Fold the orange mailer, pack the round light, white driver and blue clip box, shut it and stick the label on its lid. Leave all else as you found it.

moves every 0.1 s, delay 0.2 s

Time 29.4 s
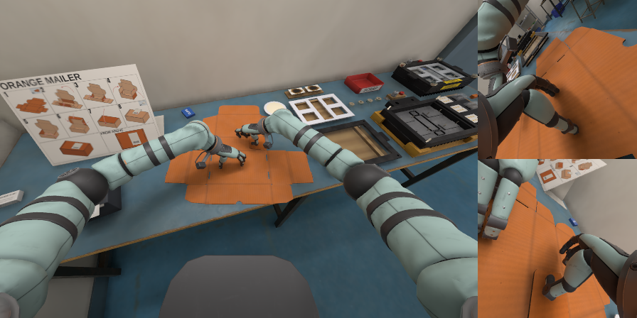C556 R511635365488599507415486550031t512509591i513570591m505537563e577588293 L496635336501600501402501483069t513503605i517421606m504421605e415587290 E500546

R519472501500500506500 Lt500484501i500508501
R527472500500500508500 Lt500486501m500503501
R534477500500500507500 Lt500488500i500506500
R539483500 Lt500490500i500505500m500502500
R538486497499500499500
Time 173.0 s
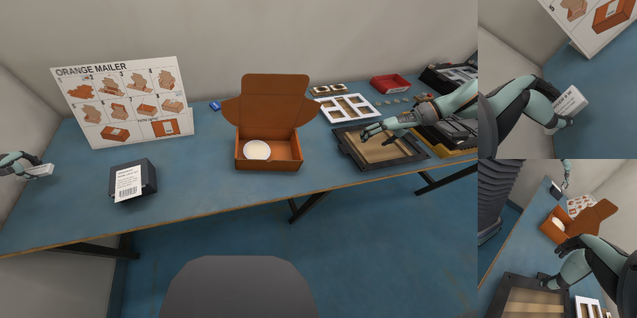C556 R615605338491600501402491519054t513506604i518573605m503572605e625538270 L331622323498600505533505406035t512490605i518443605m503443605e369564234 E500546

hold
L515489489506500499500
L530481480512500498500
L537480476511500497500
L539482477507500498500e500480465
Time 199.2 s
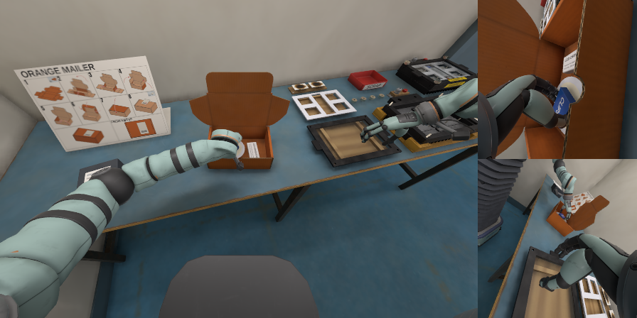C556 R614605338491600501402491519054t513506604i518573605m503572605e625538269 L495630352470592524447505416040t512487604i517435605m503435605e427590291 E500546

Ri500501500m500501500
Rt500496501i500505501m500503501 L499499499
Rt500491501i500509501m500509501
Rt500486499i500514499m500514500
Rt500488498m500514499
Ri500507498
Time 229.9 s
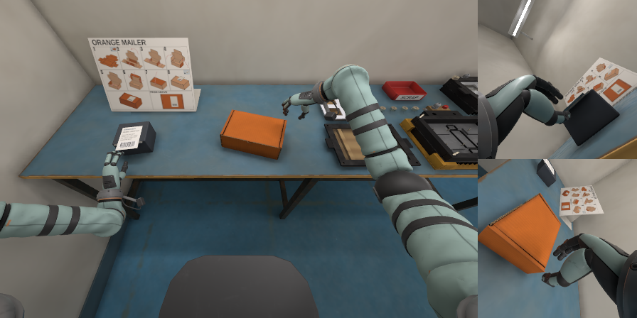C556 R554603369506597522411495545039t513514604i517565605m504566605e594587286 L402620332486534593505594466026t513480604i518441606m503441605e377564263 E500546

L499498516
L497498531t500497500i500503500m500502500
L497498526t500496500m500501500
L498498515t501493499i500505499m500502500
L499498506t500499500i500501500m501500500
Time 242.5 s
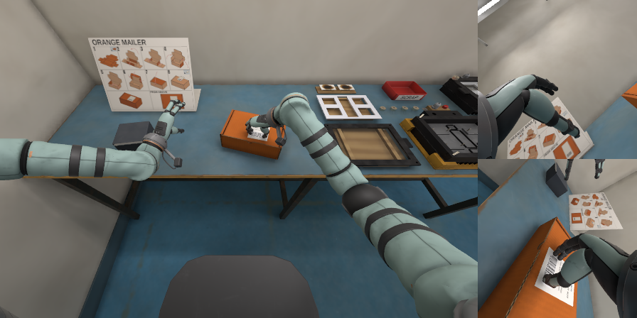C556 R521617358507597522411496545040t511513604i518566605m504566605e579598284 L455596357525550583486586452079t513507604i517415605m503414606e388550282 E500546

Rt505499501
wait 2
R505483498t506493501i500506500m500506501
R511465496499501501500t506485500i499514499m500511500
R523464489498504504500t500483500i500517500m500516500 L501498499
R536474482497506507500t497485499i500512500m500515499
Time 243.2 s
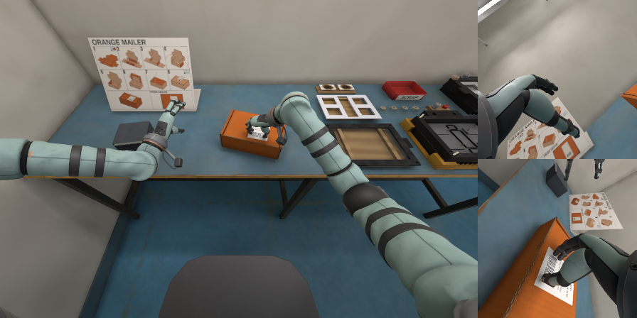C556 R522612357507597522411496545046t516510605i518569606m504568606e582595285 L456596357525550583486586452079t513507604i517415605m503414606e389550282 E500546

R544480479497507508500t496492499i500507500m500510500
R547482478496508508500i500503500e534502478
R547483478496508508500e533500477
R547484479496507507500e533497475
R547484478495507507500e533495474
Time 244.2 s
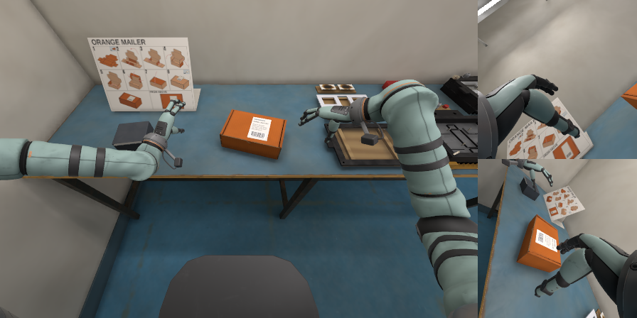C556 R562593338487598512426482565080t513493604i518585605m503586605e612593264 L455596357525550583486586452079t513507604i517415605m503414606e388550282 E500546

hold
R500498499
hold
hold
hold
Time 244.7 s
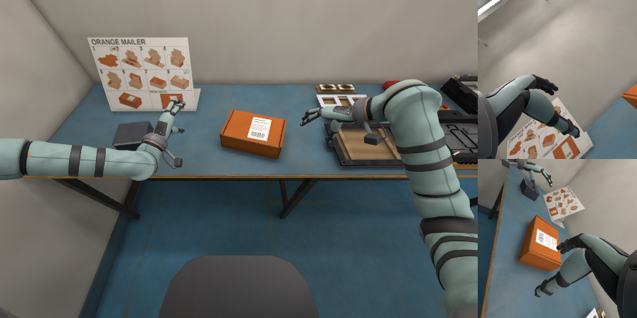C556 R562593338487599511426483565080t513493604i518585605m503586605e612593264 L455596357525550583486586452079t513507604i517415605m503414606e388550282 E500546

hold
hold
hold
hold
hold
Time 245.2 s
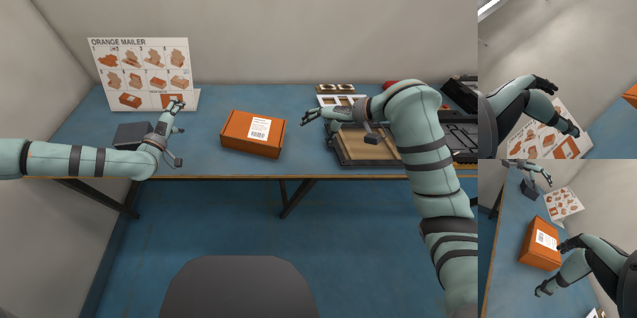C556 R562593338487599511426483565080t513493604i518585605m503586605e612592264 L455596357525550583486586452079t513507604i517415605m503414606e388550282 E500546

done
